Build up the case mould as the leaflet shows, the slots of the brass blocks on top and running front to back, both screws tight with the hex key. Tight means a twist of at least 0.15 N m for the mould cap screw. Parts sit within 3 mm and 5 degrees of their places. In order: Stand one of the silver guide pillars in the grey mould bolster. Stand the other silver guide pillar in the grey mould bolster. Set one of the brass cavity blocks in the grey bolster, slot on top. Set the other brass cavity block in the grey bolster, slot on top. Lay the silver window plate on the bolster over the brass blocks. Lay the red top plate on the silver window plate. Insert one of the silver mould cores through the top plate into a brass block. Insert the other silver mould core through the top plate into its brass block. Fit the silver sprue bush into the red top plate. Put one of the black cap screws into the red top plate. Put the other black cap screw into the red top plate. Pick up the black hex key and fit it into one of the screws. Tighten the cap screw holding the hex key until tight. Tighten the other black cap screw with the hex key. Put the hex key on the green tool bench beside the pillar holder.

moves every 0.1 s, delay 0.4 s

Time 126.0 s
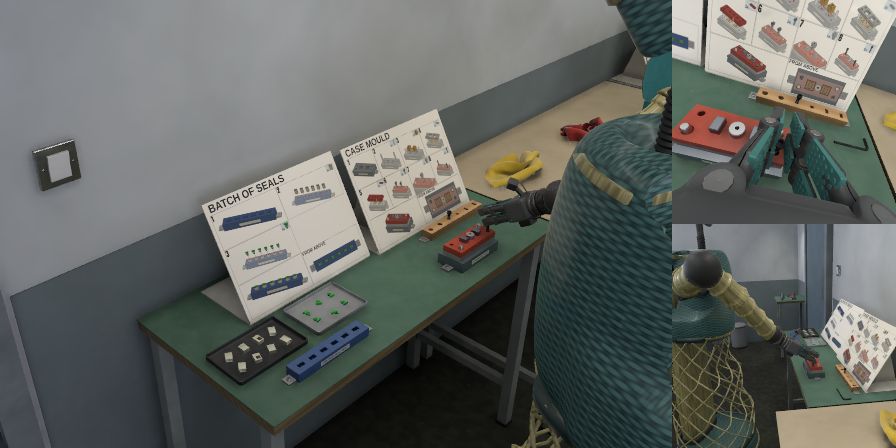C530 R608739668439554558569500572012e732629651

R500506500
R500506500
R500505499
Re497499501
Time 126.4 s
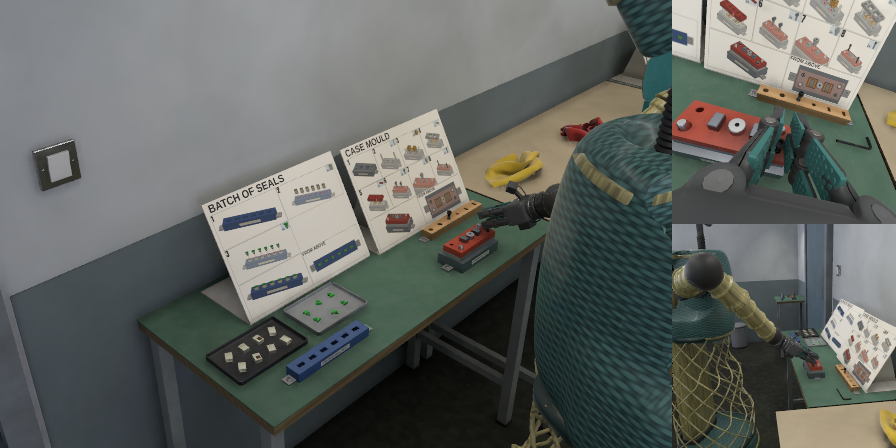C530 R608741668439554558569500572012e732631652

R500500500e500499500
Re503502499
hold
hold
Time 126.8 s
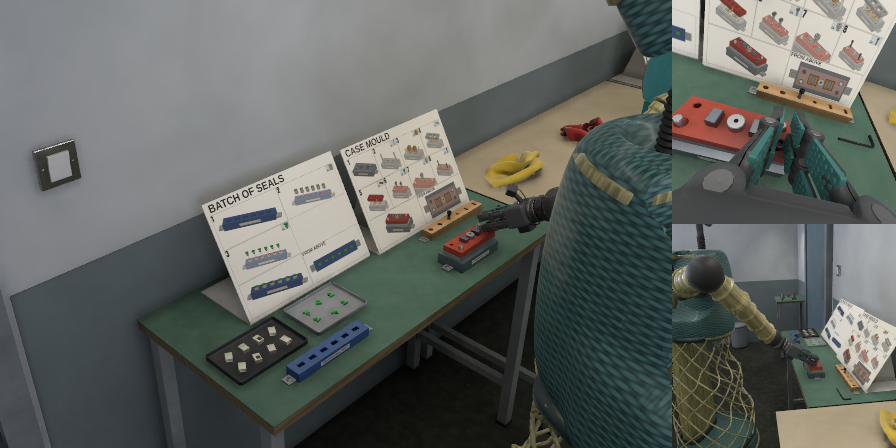C530 R608743668439554558569500572012e731632652

hold
hold
R499499500500500500514
hold
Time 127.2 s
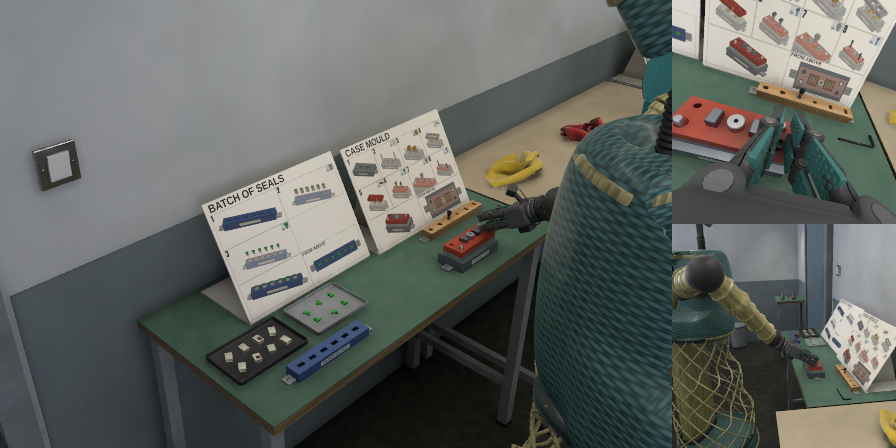C530 R608743668439554558569500572012e732633652

hold
R500500499
hold
hold
hold
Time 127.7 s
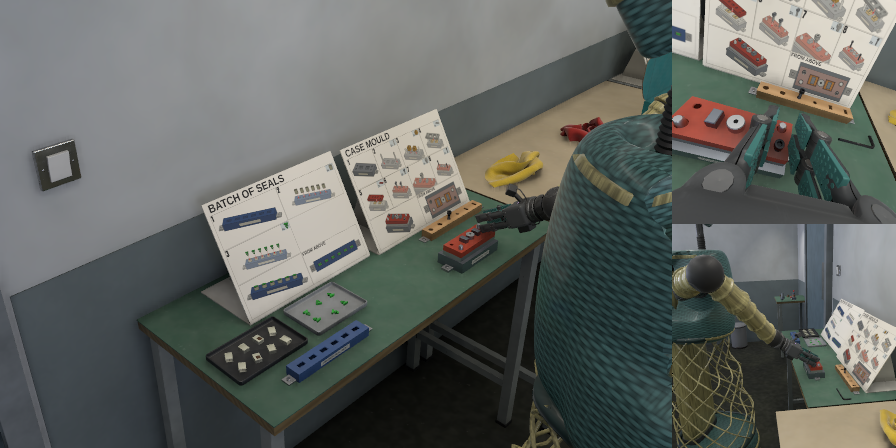C530 R608743669439554558569500572026e732632652

hold
R500492500
R499485501
R497483504
R492485510500500500503
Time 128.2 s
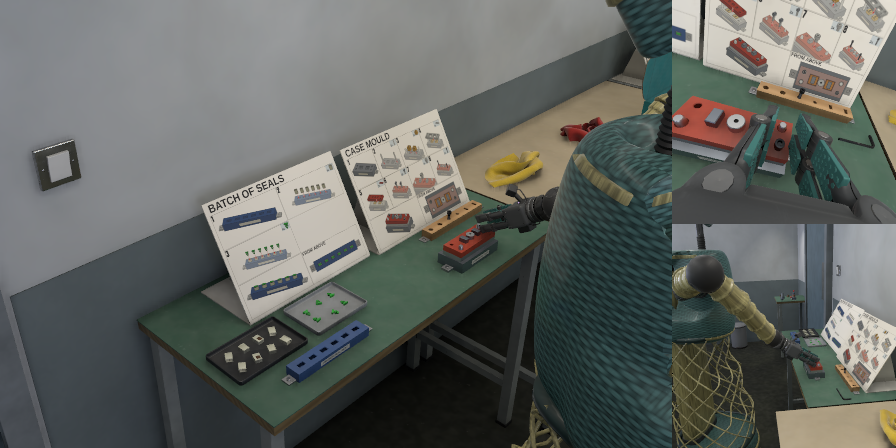C530 R608743668439554558569500572026e732632652

R484491523
R476496535500500500503
R472500540e468493510
R473503540500500499500e468495510
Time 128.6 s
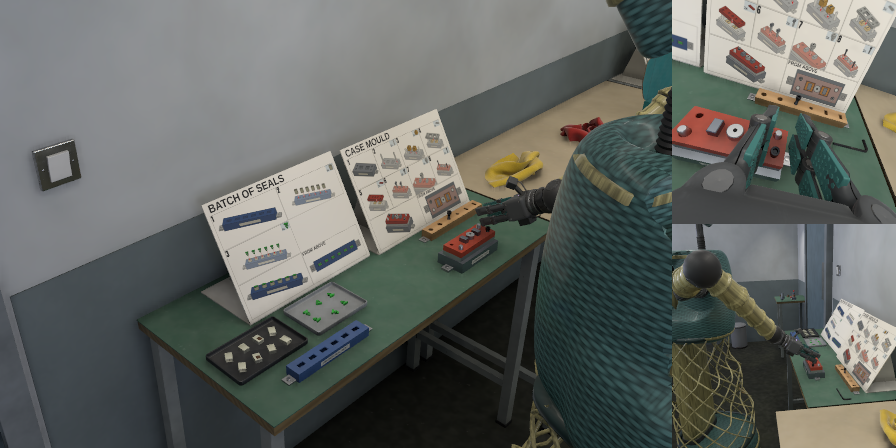C530 R607737670439554558569500572027e733629651

R477507534e472502509
R482511526
R486513520
R491513514
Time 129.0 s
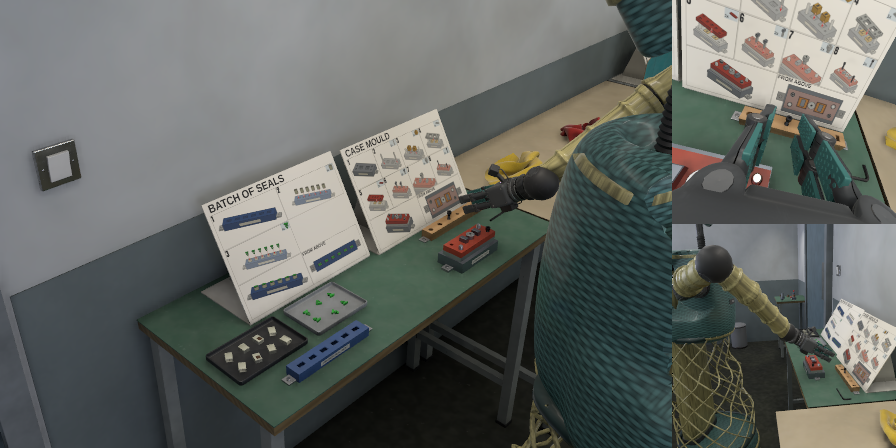C530 R597736685439554558569500572032e724625654

R495509507
hold
hold
hold
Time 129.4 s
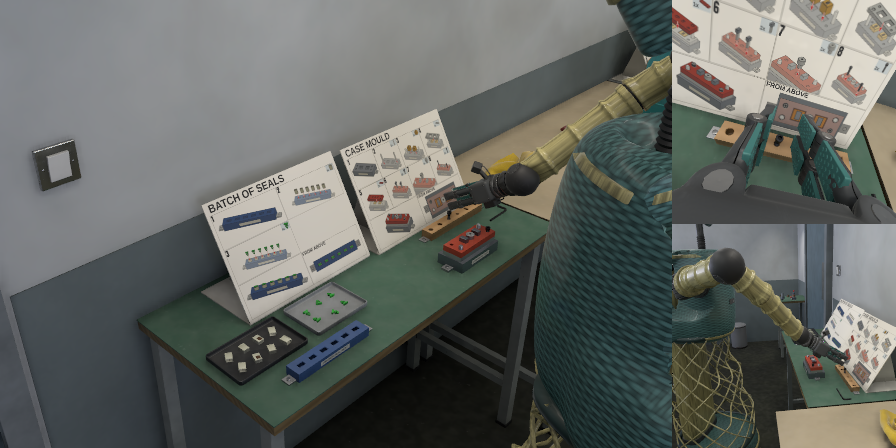C530 R590741696440555558569500572032e714628657

hold
hold
R497506502500500500497
R495511504500500500496
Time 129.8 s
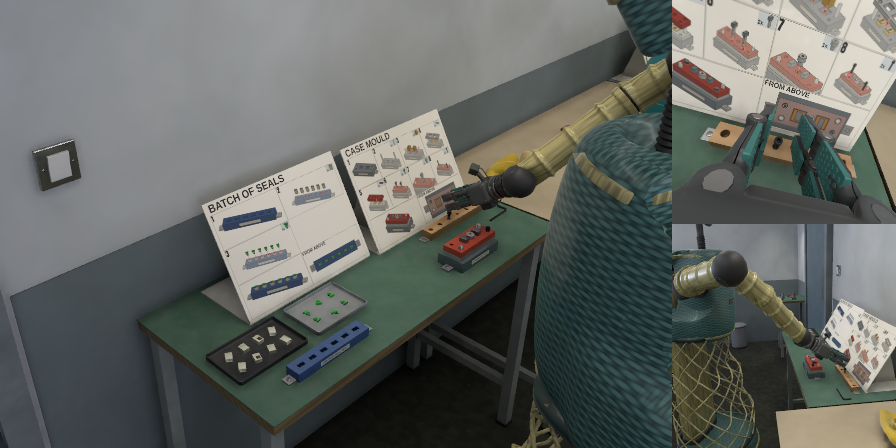C530 R589742697440555558569500572032e712630658

R494513506
R495511505
R497508503
R498503502
R498501500
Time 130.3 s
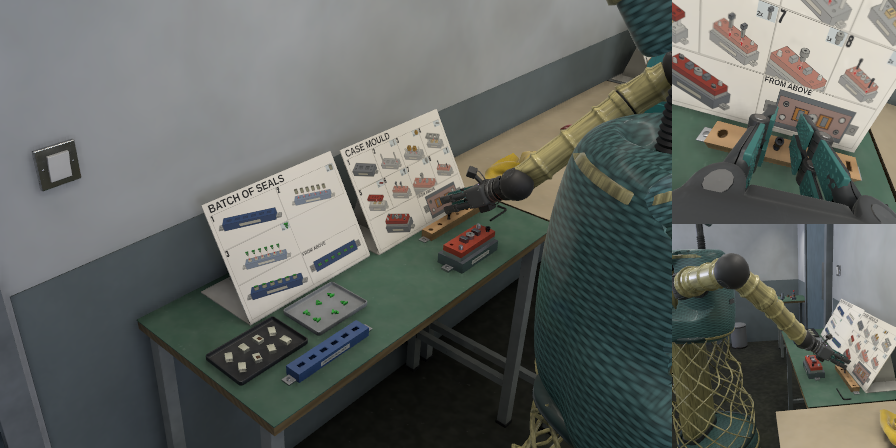C530 R587746699440555558569500572028e711632659

hold
hold
R500500499500500500472
hold
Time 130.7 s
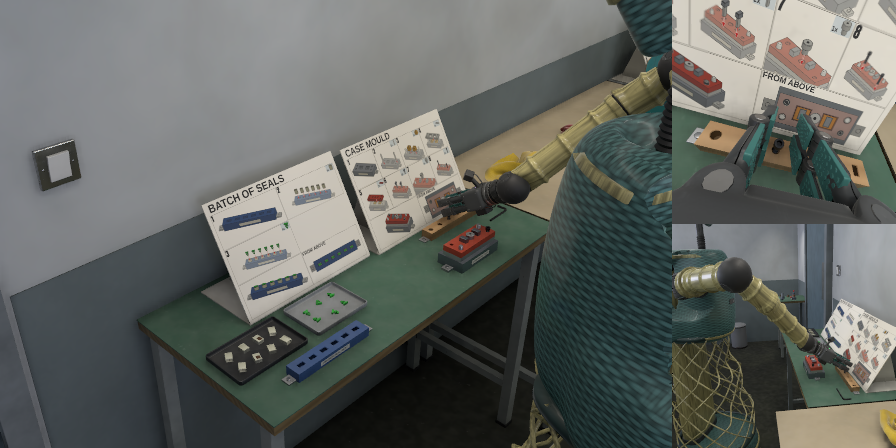C530 R586749700440555558569500572028e709635660

R500500500
hold
hold
hold
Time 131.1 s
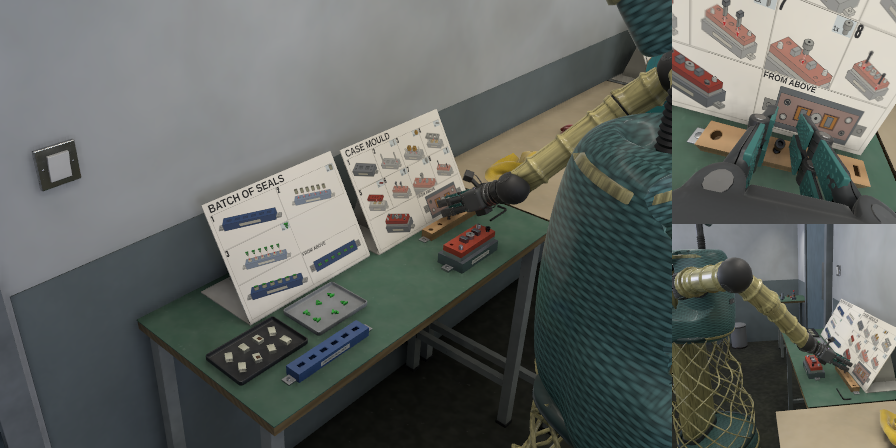C530 R586749700440555558569500572023e708635660

R500494499
R500488499
R500483500
R499481498
R498478489e500479496
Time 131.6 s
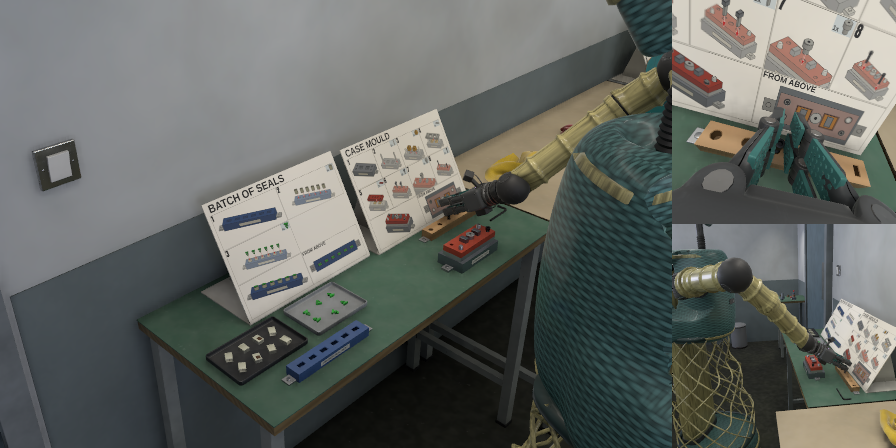C530 R586749700440555558569500572012e709635660

R497475478e499475495
R495477465
R494481456
R494489451
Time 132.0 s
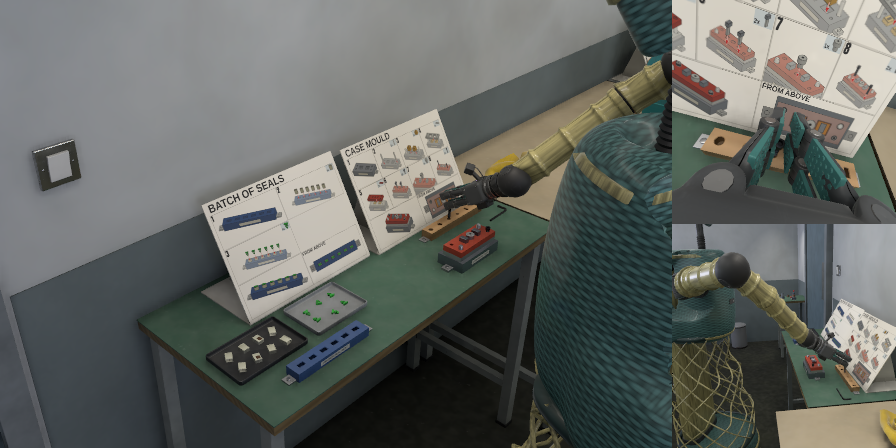C530 R586743700440555558569500572012e710630659

R494494450
R494498449e486500503
R494500449e483501504
R493501453e483504505
